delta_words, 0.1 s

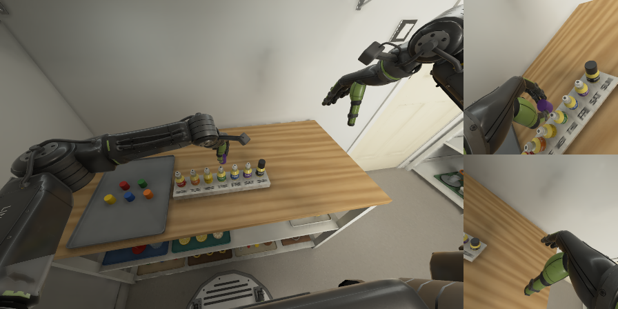R 319 239 418, 0 100 0, -15 0 99, 96, tips 15 -12 123, 21 106 124, 4 106 125, -13 107 122, -28 104 102. L -36 423 407, 0 100 0, -20 0 -98, 20, tips 15 -29 124, 24 -64 125, 6 -64 125, -10 -43 56, -22 -42 51. Base. Camera 1358, 0 71 70, 100 0 0

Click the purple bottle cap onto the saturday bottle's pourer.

R right 0t500500500 L right 53 away 3 tipaway 0 close 15t503476492i497513496m499510496r500500500l500500500 B500500500
